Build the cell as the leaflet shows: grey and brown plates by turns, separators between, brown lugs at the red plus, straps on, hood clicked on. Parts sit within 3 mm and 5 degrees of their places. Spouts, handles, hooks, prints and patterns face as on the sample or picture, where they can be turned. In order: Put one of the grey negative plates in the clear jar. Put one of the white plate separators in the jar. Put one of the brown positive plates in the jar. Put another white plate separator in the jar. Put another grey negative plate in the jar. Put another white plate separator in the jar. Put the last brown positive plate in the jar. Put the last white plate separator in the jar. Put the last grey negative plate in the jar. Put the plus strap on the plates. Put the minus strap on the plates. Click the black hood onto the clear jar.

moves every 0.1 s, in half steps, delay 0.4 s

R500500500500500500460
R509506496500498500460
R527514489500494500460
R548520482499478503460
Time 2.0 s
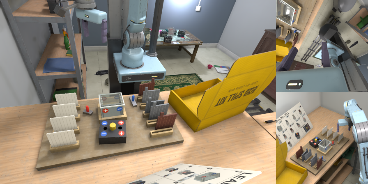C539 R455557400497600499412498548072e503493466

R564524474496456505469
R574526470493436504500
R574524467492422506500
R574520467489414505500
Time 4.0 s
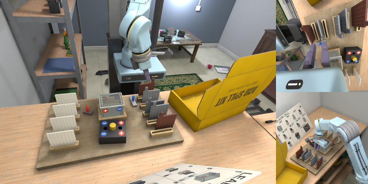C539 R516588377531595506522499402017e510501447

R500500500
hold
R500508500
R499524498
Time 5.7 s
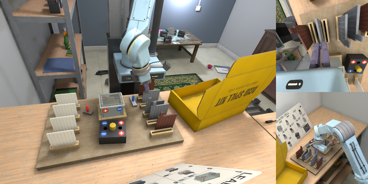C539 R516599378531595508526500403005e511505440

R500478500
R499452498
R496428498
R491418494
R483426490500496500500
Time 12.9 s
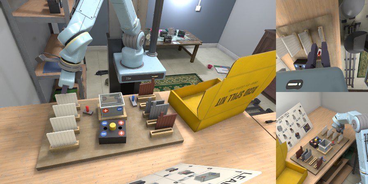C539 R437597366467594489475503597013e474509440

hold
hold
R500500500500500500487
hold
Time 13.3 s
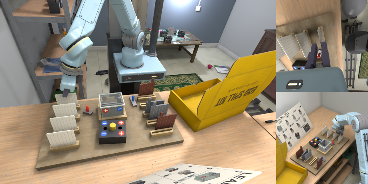C539 R437601366468594488475504597013e474510438

hold
hold
hold
hold
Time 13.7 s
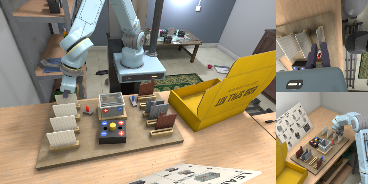C539 R437602366467594488475504597013e474510438

hold
hold
R500476500
R501448502
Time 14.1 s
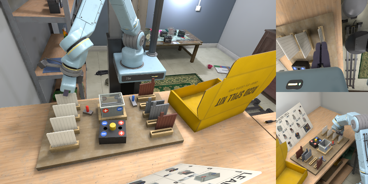C539 R437602366467594488475504597002e474510438

R510420501
R524404496
R548404492503500501500
R570414489
R591432485503500501500
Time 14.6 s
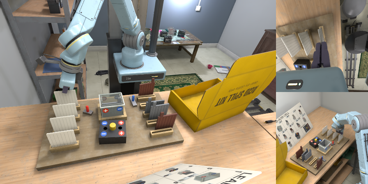C539 R438596366467594488475504597002e474508440

R604450483504500502500
R609472482
R609488482503500501500
R592502486
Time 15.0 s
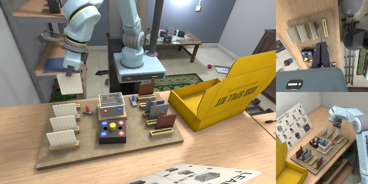C539 R447576364467594488475503597002e481503446

R575514486502500499500
R549522491
R525524495
R509516499
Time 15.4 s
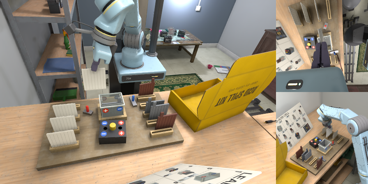C539 R471569361466594490475501597002e491502445

hold
hold
hold
R498510501501500502500
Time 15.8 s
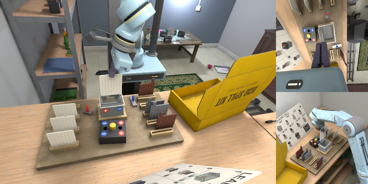C539 R482573359467594491475500597002e494504442

R498520501
R500526500
R500526500
R500526500
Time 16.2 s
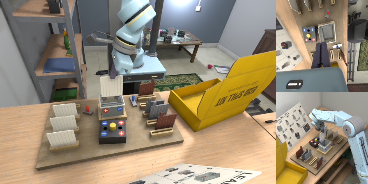C539 R483574359467594491475501597002e495504441

R500528500
R500536500
R500544500
R502552499
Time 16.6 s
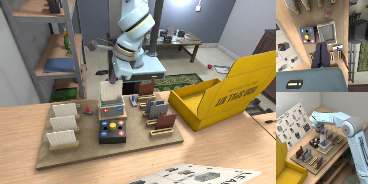C539 R483579359466594492475500597002e495505440

R502556499
R500552500
R498542501e490512482
R500526500
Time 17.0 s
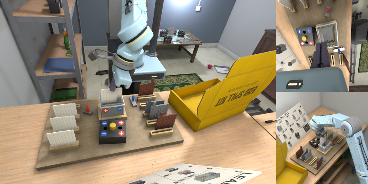C539 R482588359466594492475500597002e494506438

R500516500500500500510
R500506500500500500506
hold
hold
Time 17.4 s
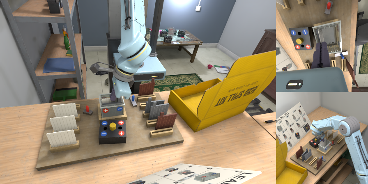C539 R483598359466594491475500597002e493509433

hold
R500500500
hold
hold
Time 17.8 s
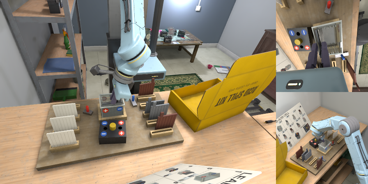C539 R483600359466594492475500597012e493510432

R501482502
R508464502
R533458495501500497500
R563464482501498494505
R592472469502496492500
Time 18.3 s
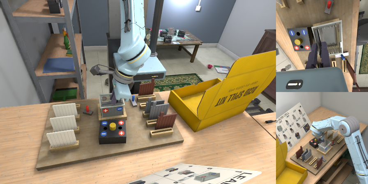C539 R483600359466594491475500597012e493510432

R607482466502498489500
R616492465504498488500
R610500467502496489500
R595506472502498492500
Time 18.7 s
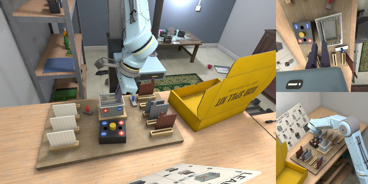C539 R490592357468594491475500597013e496508434

R576512477501498494500
R554516483
R531518489501500497500
R511512495
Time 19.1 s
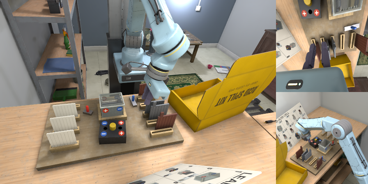C539 R514589349476597493472501596017e504514427

hold
hold
hold
R498516501
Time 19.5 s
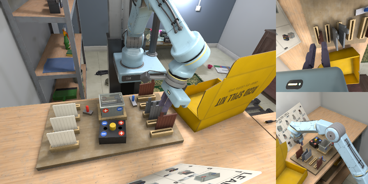C539 R526592346479598493472501596017e509519422

R500532500500498500500
R502534496
R501526494
R501514497
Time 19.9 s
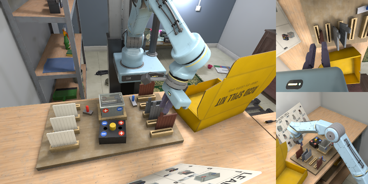C539 R527593345480598493472501596017e509520422

hold
R500500500
R500500500500500500483
hold
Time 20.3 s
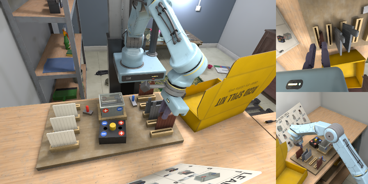C539 R527600345480598493471501596017e510522420

hold
hold
hold
hold
hold
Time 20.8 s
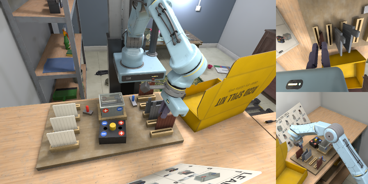C539 R527600345480598493471501596005e510522419

hold
R500476500
R500450500
R494420502
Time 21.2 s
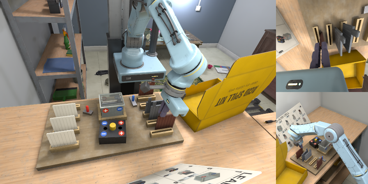C539 R527600345480598493471501596004e510522420

R485402503
R463398510500502500500
R442406518
R421424522500504500500
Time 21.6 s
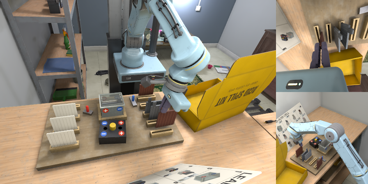C539 R527593345479598493471500596004e510520421

R406440525
R397458526500502500500
R394474528500502500500
R394490528502504499500
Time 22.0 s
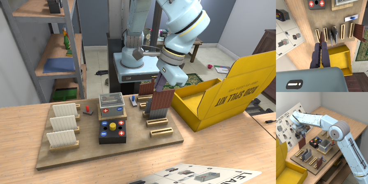C539 R517572348479598493472501596004e507514428

R396502529
R412516523500502500500
R433526519
R462530511
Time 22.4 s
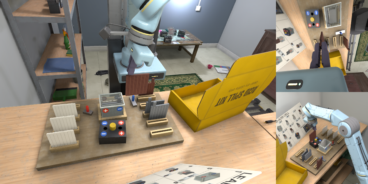C539 R494564354479598494474501597004e497507436

R482528505
R494516502
R498504501
hold
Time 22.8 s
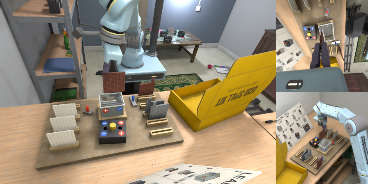C539 R477568358479598495475500597004e490504441

hold
hold
hold
R500510500
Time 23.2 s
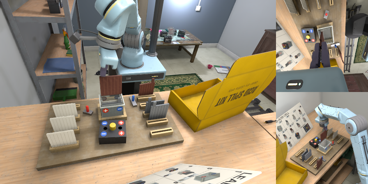C539 R475571359479598494475500597004e489504441

R500520500
R500524500
R502522499
R502524499
R500528500
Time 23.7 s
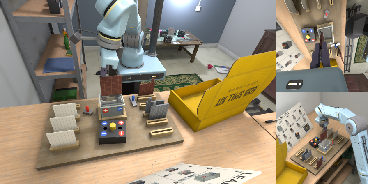C539 R476572359479598494475500597004e489504441

R500536500e491510490
R501548502e490512485
R500556500e493512483
R500558500500500500500e494514480
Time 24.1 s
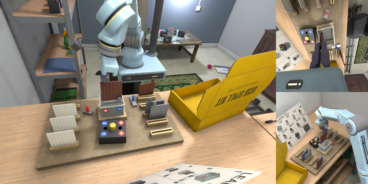C539 R476578359479598495476500597004e488505440

R500554500
R501542502
R501526502
R500516500500500500510
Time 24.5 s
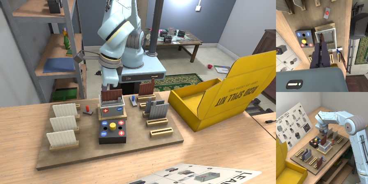C539 R476588359479598495475500597004e487508437

R498506501500500500507
hold
hold
hold
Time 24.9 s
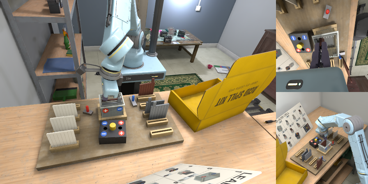C539 R476598359479598495475500597004e486510433

hold
hold
hold
R498484501
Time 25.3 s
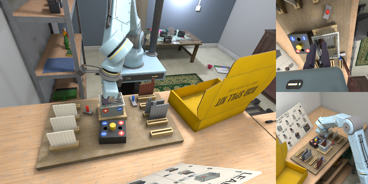C539 R476599359479598495475500597016e486510433

R494468502
R477464498499500503500
R454470492499500506500
R427478484496500508500
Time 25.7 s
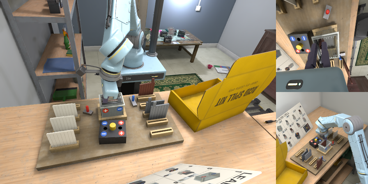C539 R476599359479598495475500597013e486510433

R407486481495500511500
R402498479493500512500
R406508482493500512500
R422516485494500509500
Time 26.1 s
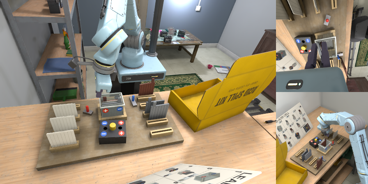C539 R468591358476597494475500597013e485509436

R441526487494500506500
R464528493
R483526497499500503500
R496514498
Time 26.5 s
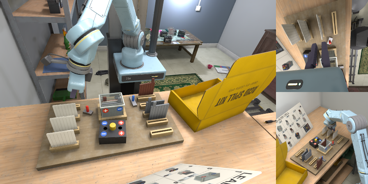C539 R448591354468594490475503597013e479512434

hold
hold
R500512500
R500522500499498498500
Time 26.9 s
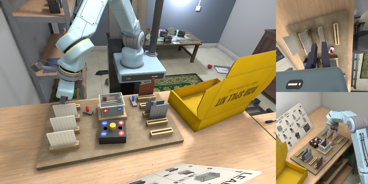C539 R441597352466593488476504597013e475515431

R501524497
R502518496
R504510495
hold
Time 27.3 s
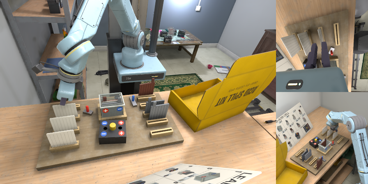C539 R441599352466593488475504597013e475516430

hold
R500500500498500501487
hold
R500498500500500500500
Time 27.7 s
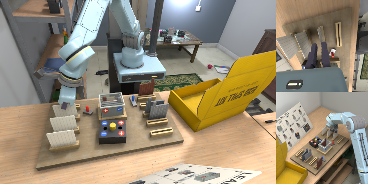C539 R441602351467593487475504597013e474517429

hold
hold
hold
hold
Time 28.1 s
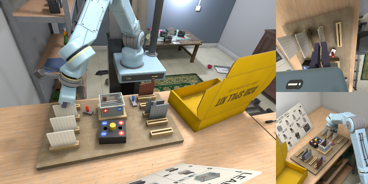C539 R441602351466593487475505597002e474517429

hold
R498478501
R499452503
R508424504
R518408505503500501500
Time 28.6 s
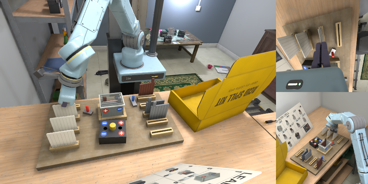C539 R441602351466593487475505597002e474517429

R540404509
R562412516503502501500
R584428521
R594448521503500501500
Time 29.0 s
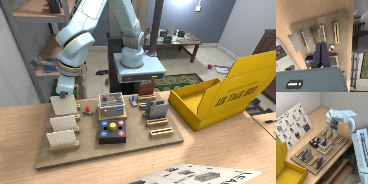C539 R442590352466593487475505597002e476514432

R601468524506500501500
R599486525
R587502521
R570512518
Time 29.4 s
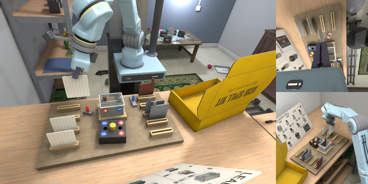C539 R457572356466593488475503597002e484507439

R546522510
R522524504
R508518502
hold
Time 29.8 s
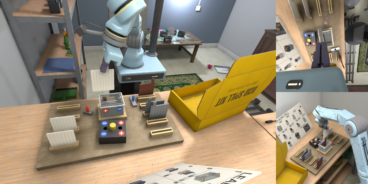C539 R477569361465593490475501597002e493502444

hold
hold
R500510500
R500520500503500501500
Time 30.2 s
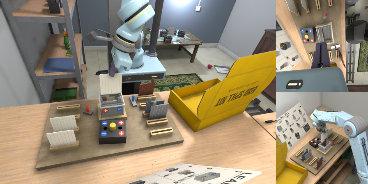C539 R482573362465593490475501597002e495502444

R500526500
R500526500
R500526500
R500528500
R500536500
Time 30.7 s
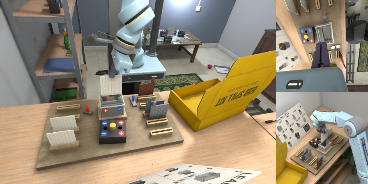C539 R482576362465593491475500597002e495503444

R500544500
R500552500
R500552500
R500548500
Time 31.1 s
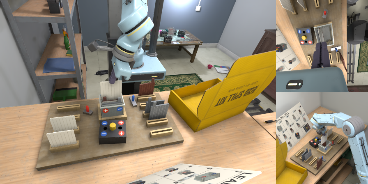C539 R482582362465593492475500597002e495504442

R500540500
R500528500e491508490
R500516500500500500510
R498506501500500500506
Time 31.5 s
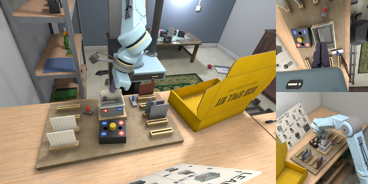C539 R482592362465593492475500597002e494506438

R500500500
hold
hold
hold
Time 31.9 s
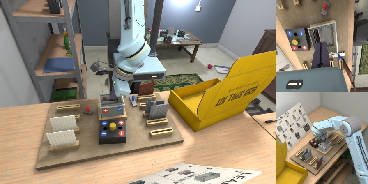C539 R482599362465593492475499597005e493508435

R499484503
R505468504497498499500
R521462498488494493500
R539468490478490486505
